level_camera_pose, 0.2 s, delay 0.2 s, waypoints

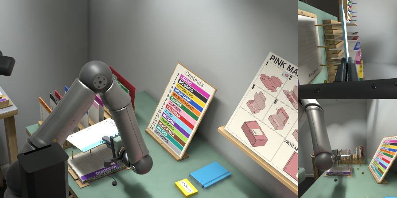R -92 1120 1426, -60 20 78, -17 -98 12, 2. Camera 1282, 3 54 84, 100 -6 0
R477780607440520578483402512002

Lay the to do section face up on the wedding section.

R477799605444514582492401511000
